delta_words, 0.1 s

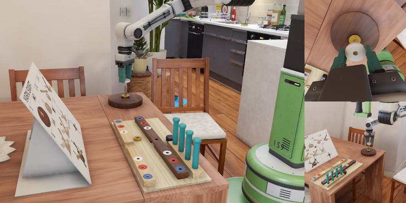R -122 362 1393, 0 100 0, 45 0 89, 47. Base. Camera 485, 1 32 95, 100 -2 0

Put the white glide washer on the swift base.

R right 1 down 7 near 1 close 9 B500500500
